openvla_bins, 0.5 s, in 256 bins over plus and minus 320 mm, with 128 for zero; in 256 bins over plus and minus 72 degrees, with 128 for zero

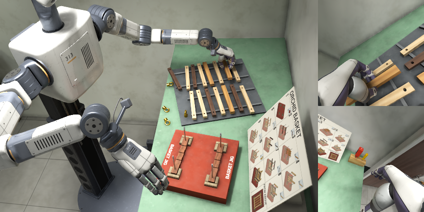R -34 191 913, 12 70 70, 86 28 -43, 96, tips 15 -12 123, 21 106 124, 4 106 125, -13 107 122, -28 104 102. L 360 -208 1763, 13 71 70, -99 16 3, 16, tips 15 -31 124, 23 -62 125, 6 -62 125, -10 -40 60, -21 -39 55. Base. Camera 1198, -12 -70 -70

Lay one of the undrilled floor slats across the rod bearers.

128 128 128 128 128 128 255 128 128 128 128 128 128 128 128 128 128 128 128 128 128 128 116 106 83 129 136 136 3 128 128 128 128 128 128 128 128 128 128 128 127 128 128 127 128 128 128
